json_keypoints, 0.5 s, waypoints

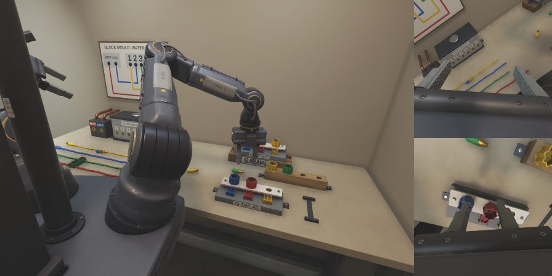R 386 -385 119, 0 0 -100, 25 -97 0, 47. L 312 239 368, 74 -37 -56, -63 -69 -37, 110. Base. Camera -327 -375 491, 91 17 -38, 19 -98 2
{"right": {"points": [385.5, -385.1, 238.5, 377.4, -352.6, 118.5, 394.0, -417.3, 118.5]}, "left": {"points": [223.9, 284.1, 435.6, 271.5, 194.8, 344.0, 353.1, 284.0, 391.7]}, "base": [0.0, 0.0, 0.000]}

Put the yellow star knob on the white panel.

{"right": {"points": [446.3, -456.2, 244.3, 415.8, -443.6, 124.2, 477.7, -468.8, 124.4]}, "left": {"points": [224.2, 283.6, 435.6, 271.9, 194.4, 343.9, 353.5, 283.6, 391.7]}, "base": [0.0, -0.1, 0.000]}
